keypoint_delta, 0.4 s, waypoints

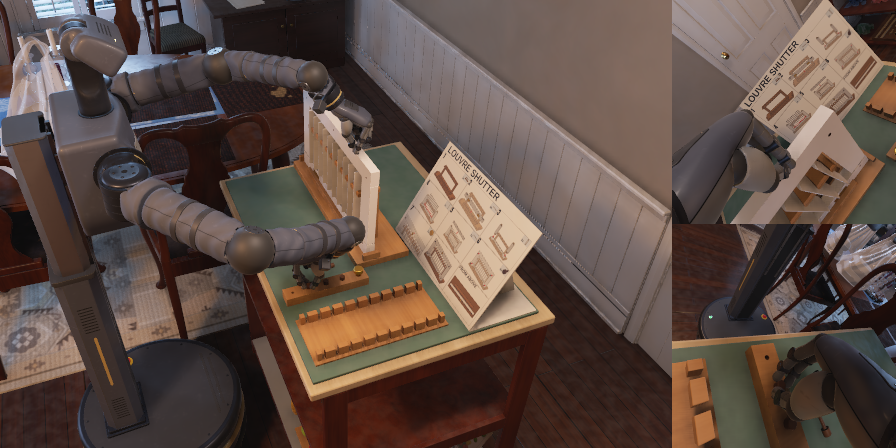R -79 1142 1178, 0 100 0, -92 0 40, 5, tips 16 39 123, 24 59 125, 6 59 124, -10 40 60, -21 40 55. L 45 874 1387, 2 100 0, -100 2 2, 0, tips 9 -43 123, 19 -45 124, 6 -44 67, -10 -41 59, -22 -40 54. Base. Camera 1191, -1 63 78, 100 1 0

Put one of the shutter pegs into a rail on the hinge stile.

R503480501495501502505501498t500507498i499496499m500495499r500501498l500502497 L505517501496499502496500502t507492498i500505498m500500500r500500500l500500500 B500500500
